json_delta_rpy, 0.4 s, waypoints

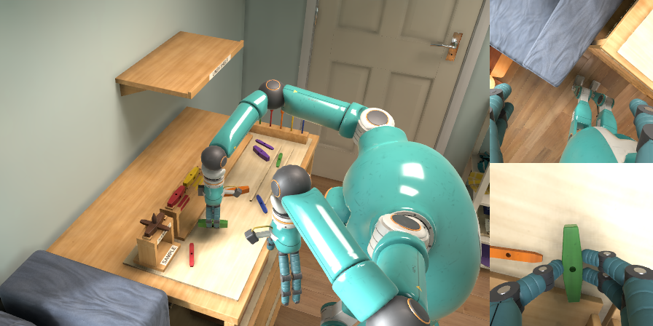R 507 -80 57, 0 2 -100, -12 99 2, 17, tips 0 -16 145, 12 18 146, -12 18 146. L 301 300 292, 0 0 -100, 34 -94 0, 126, tips 0 75 145, 12 -74 147, -12 -74 147. Base. Camera 334 991 1063, 6 -81 -59, -99 -11 4

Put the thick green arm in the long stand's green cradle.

{"right": {"position": {"x": 8.5, "y": -82.8, "z": 68.0}, "rotation": {"roll": 1.0, "pitch": -1.6, "yaw": 25.7}, "grip": 0.02, "thumb": {"thumb_x": 0.0, "thumb_y": 12.8, "thumb_z": -5.0}, "index": {"index_x": 0.0, "index_y": -9.7, "index_z": -3.6}, "middle": {"middle_x": 0.0, "middle_y": -9.7, "middle_z": -3.7}}, "left": {"position": {"x": -0.1, "y": -0.4, "z": 0.1}}, "base": {"forward": -0.1, "left": -0.1, "turn_left": 0.0}}
